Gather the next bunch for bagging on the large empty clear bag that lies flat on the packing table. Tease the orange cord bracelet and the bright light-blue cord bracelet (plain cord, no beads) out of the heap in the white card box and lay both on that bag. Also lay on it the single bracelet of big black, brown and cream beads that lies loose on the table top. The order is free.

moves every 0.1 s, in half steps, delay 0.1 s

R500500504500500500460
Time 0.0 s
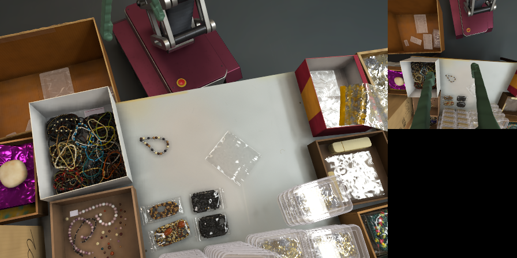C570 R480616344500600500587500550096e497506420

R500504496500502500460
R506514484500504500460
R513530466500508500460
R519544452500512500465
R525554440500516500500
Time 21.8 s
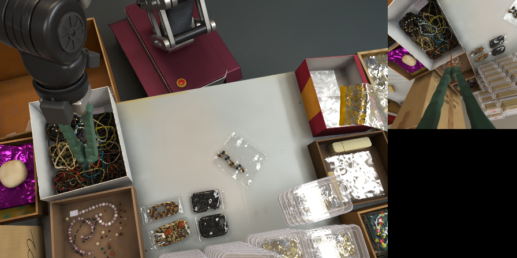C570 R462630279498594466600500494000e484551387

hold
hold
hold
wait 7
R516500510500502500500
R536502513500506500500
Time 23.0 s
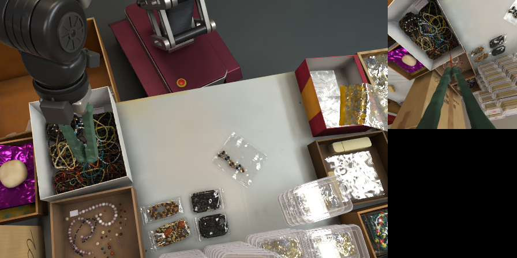C570 R463630280498594466600500494000e485550387

R560506517500510500500
R576508517500512500500
R592516521500514500500
R598522524500516500500
R600530528500518500500
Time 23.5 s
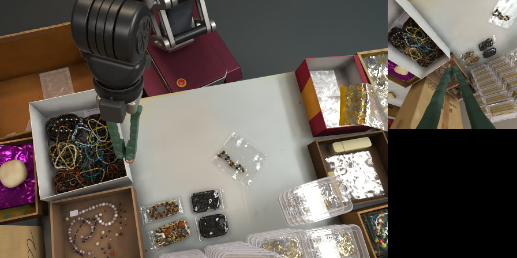C570 R485634283494594467598500482000e502542389

R597536530500518500500
R595540532500516500500e594538492
R591542535500516500500
R595544534500516500500
R589544533500516500500
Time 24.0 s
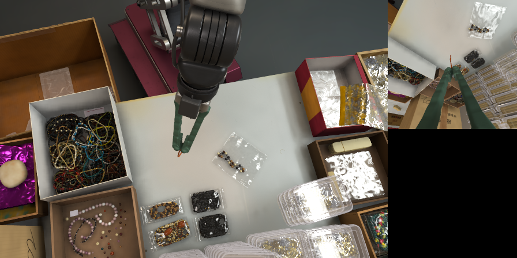C570 R511646291489594468594500467000e524541392

R591544535500516500500
R591542535500516500500
R589540533500516500500
R582542529500516500500
R570540519500512500500
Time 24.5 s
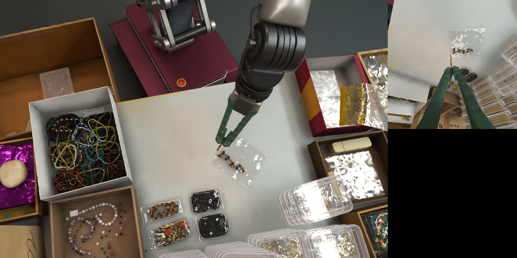C570 R536658298484594470588500452000e545549396

R552536507500508500500
R540538495
R532540485
R530540484
R526538482
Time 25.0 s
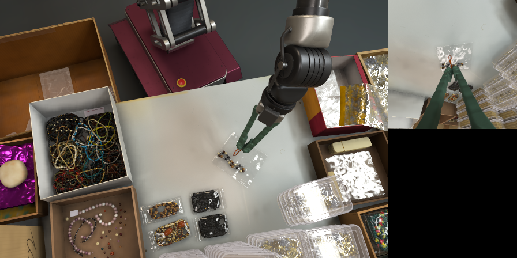C570 R548669296482594471586501449000e551564394

R526538482
R526538484
R520532490
R512520496500500500516
R504508502
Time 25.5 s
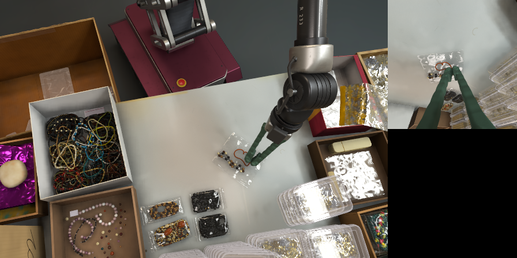C570 R555679290482594472586501449002e550580391

R498500506498500498500
hold
hold
hold
R494480510
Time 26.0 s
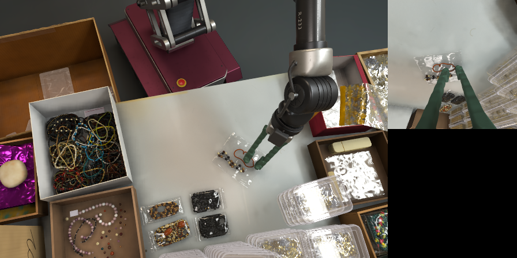C570 R555679290482594471586500449016e549581391

R488460508500504500491
R464448507500506500500
R434450509500508500500
R414448507500510500500
R404446504500510500500
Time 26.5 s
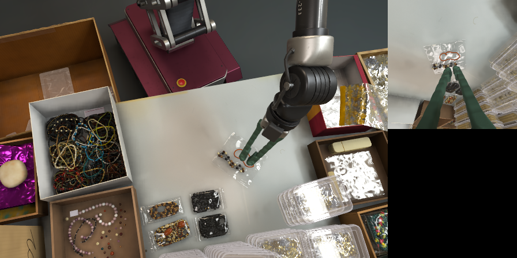C570 R544668290481594472583500444004e547568391

R400450502500510500500
R398452502500510500500
R396454502500510500500
R396460502500510500500
R394468502500510502500
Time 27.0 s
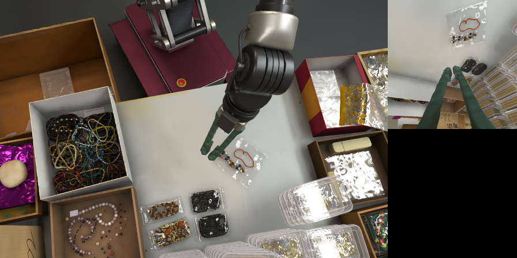C570 R518656290479594474578500437004e535556389

R392472504500510502500
R392480504500510500500
R392486502498510500500
R388494504498510500500
R392496504500510500500
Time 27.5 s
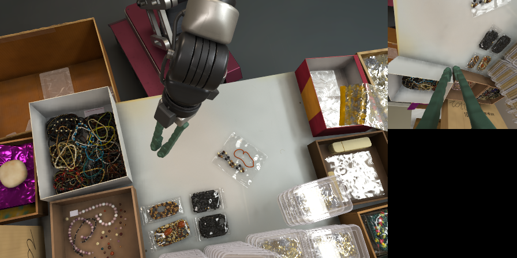C570 R488652290476594475572500430004e520552387

R388498504500510500500
R390502504500508500500
R398506504500508500500
R410512503500508500500
R444532505498506500500
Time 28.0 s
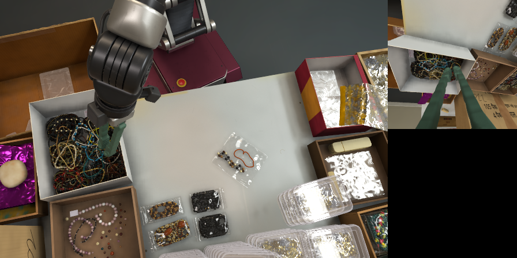C570 R461653290475594478566500424004e503557383

R474548504
R490544502
R488532498500500502500
R484524498
R486520500
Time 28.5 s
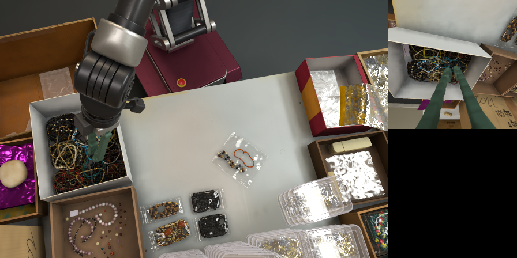C570 R456664288474594479565501424004e499567381

R492510502
hold
hold
R500510506
R500522506
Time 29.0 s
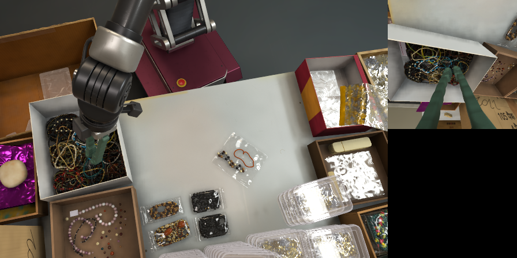C570 R455667288474594478565500424004e498569380

R498526506
R498518506
R498516508
R498514506
R498508506
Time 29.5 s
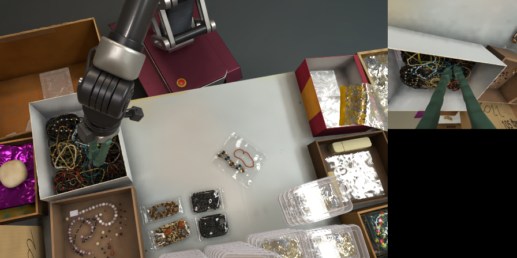C570 R455673288474594478565500424004e497574380

hold
R498502508500500500495
hold
hold
hold
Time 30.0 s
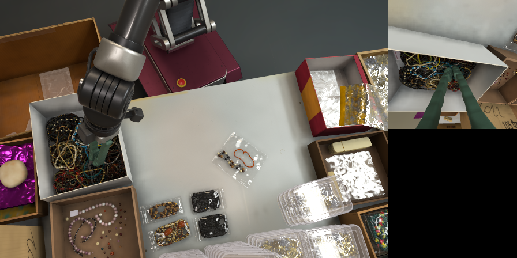C570 R455673288473594478565501424000e497574380

hold
hold
R502488504
R504474500
R502468500
R502468502
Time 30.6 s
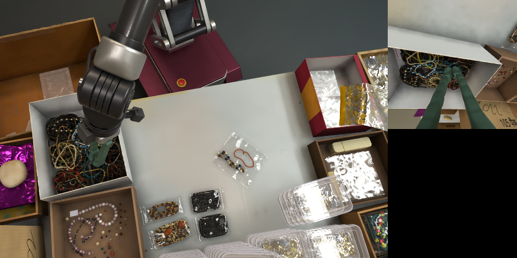C570 R455669287473594478565501424000e498572380

R500480504
R500492504
hold
hold
R494498510502500510510
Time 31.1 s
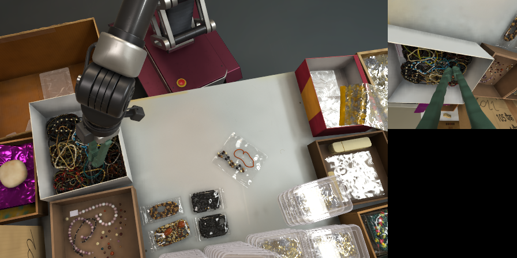C570 R456667286473594478565501424000e498571380

R490500512506498522507
R494502512506498526500
R492500512506498524500
R494498510504500516500
hold
